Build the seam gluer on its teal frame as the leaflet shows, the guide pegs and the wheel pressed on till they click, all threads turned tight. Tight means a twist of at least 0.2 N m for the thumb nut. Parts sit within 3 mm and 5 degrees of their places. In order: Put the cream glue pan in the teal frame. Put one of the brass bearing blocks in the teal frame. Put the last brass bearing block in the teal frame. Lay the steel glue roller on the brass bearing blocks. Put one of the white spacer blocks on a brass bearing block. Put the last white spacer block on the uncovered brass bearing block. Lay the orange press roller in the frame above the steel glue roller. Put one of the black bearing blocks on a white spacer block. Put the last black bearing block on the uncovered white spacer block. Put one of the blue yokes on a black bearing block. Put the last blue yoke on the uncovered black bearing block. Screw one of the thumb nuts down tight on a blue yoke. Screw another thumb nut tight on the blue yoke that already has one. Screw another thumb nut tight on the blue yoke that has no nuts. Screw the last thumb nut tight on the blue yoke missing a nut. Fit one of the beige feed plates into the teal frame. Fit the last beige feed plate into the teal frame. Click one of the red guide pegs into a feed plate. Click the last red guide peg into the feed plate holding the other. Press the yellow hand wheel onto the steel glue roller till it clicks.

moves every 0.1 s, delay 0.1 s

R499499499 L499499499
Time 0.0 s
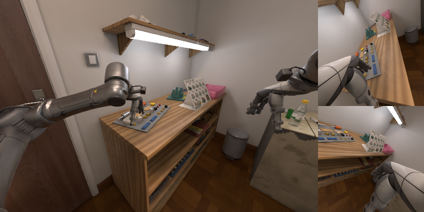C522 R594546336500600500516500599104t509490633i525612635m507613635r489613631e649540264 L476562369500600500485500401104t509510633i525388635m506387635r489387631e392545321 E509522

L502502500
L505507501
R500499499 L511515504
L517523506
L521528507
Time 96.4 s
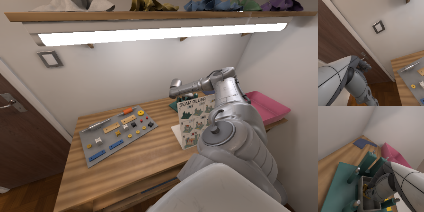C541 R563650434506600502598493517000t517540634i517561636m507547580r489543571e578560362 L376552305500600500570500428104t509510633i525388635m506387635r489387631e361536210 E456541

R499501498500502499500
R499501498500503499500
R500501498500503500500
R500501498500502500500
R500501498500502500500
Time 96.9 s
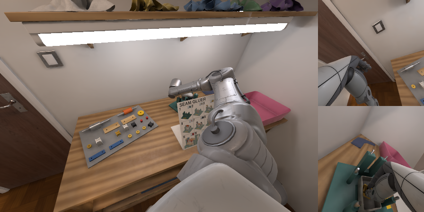C541 R563650434507600501599493512000t517540634i517561636m507547580r489543571e578560363 L376552305500600500570500428104t509510633i525388635m506387635r489387631e361536210 E456541

R500501498500502500500
R500501498500503500500
hold
R499501498499502500500
R499501498499502500500t499497502i500499500
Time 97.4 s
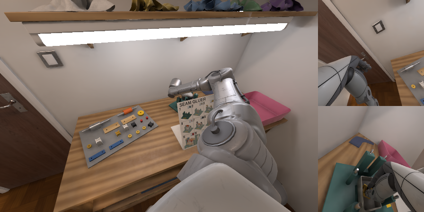C541 R563650433507600501599493508000t517540634i517561636m507547580r489543571e577561363 L376552305500600500570500428104t509510633i525388635m506387635r489387631e361536210 E456541

R499501498500503499500
Rt499497501
R499502498500502500500i500499499
R500502498500503500500
hold
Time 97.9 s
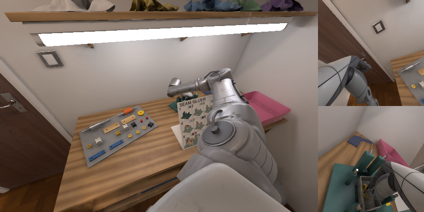C541 R563650433507600501600493504000t517540635i517562636m507547580r489543571e576562363 L376552305500600500570500428104t509510633i525388635m506387635r489387631e361536210 E456541

R499501499500502500500
hold
Ri500498499
hold
Rt500498500
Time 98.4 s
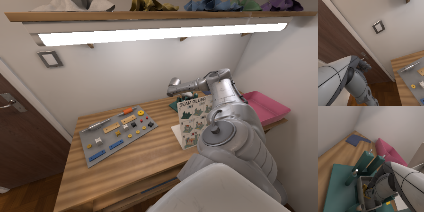C541 R563650433507600501600493502000t517539635i517561635m507547580r489543571e575562364 L376552305500600500570500428104t509510633i525388635m506387635r489387631e361536210 E456541

hold
Ri501498500
R500500498t499496500i500501500
R500496498t499492500i500505500
R500491498t498487500i499509500
R500489499500498500500t498485499i499511500
R501490499500496501500t499492499i499510500
